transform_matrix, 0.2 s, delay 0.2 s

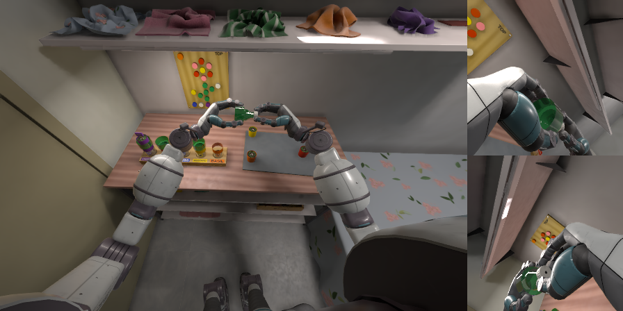R 616 -187 340, 18 98 0, 98 -18 12, 21, tips 21 37 153, 33 78 154, 8 79 154. L 632 -107 340, -17 -98 -1, -96 17 -24, 57, tips 22 -19 153, 34 -96 155, 9 -96 154. Base. Head -8 53. Camera 122 -10 746, 60 -9 -80, -15 -99 0
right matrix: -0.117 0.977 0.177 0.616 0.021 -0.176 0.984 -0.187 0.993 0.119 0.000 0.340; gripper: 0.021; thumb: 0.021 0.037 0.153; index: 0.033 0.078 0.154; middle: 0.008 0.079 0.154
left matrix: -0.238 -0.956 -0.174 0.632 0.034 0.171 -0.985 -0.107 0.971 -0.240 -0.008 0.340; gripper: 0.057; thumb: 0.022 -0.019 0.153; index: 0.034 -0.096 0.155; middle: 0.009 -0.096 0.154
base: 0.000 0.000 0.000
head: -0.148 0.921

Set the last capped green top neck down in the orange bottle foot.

right matrix: 0.155 0.972 0.174 0.616 -0.024 -0.173 0.985 -0.187 0.988 -0.157 -0.003 0.340; gripper: 0.006; thumb: 0.024 0.058 0.147; index: 0.032 0.067 0.151; middle: 0.009 0.070 0.150
left matrix: -0.663 -0.727 -0.178 0.631 0.118 0.133 -0.984 -0.108 0.739 -0.674 -0.003 0.339; gripper: 0.042; thumb: 0.023 -0.039 0.150; index: 0.033 -0.086 0.154; middle: 0.009 -0.087 0.152
